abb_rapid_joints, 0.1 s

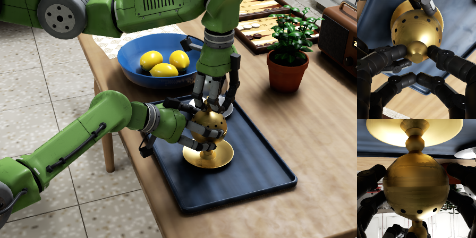R joints -42 -7 -7 111 138 49 112, 495 59 91, 82 28 -50, -33 94 0, 70, tips 19 -43 146, 18 43 147, -18 45 147, -18 -45 147. L joints -19 -4 73 36 131 133 10, 519 49 158, 0 0 -100, 76 65 0, 21, tips 18 18 147, 18 -18 147, -18 -7 143, -18 7 143. Torso joints 733. Camera 267 -811 754, 16 80 -58, 98 -20 -1
T_ROB_R: MoveAbsJ [-41.7,-7.2,-7.5,110.7,137.5,48.8,111.7], vmax, fine, tool0;
T_ROB_R: g_MoveTo 70.3;
T_ROB_R: Set_thumb [18.6,-43.0,146.5];
T_ROB_R: Set_index [18.4,43.3,146.7];
T_ROB_R: Set_middle [-18.4,44.6,146.6];
T_ROB_R: Set_ring [-18.4,-44.7,146.6];
T_ROB_L: MoveAbsJ [-18.8,-4.0,73.0,36.2,130.8,133.1,10.5], vmax, fine, tool0;
T_ROB_L: g_MoveTo 20.6;
T_ROB_L: Set_thumb [18.2,18.4,146.7];
T_ROB_L: Set_index [18.4,-18.2,146.7];
T_ROB_L: Set_middle [-18.4,-6.5,142.6];
T_ROB_L: Set_ring [-18.4,6.8,142.7];
Set_torso [733.5];

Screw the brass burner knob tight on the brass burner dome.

T_ROB_R: MoveAbsJ [-41.6,-7.2,-7.6,110.7,137.6,48.8,111.7], vmax, fine, tool0;
T_ROB_R: Set_thumb [18.5,-43.0,146.4];
T_ROB_R: Set_index [18.4,43.4,146.1];
T_ROB_R: Set_middle [-18.4,29.7,145.5];
T_ROB_R: Set_ring [-18.4,-28.7,145.6];
T_ROB_L: MoveAbsJ [-19.6,-7.0,78.5,32.1,132.5,130.5,-16.9], vmax, fine, tool0;
T_ROB_L: g_MoveTo 5.4;
T_ROB_L: Set_thumb [18.3,9.9,143.7];
T_ROB_L: Set_index [18.4,-6.2,142.7];
T_ROB_L: Set_middle [-18.4,-7.2,142.3];
T_ROB_L: Set_ring [-18.4,6.9,141.9];
